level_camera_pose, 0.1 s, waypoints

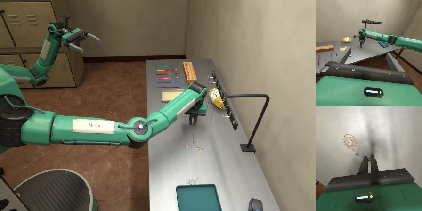R 185 851 827, 0 100 1, 99 0 -11, 9. L -336 510 1019, 86 17 -48, -49 1 -87, 110. Camera 865, 0 66 75, 100 0 0
R546713457500600501599500489009 L416627505586517452451501413110

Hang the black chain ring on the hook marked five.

R539703454501600507598500480009
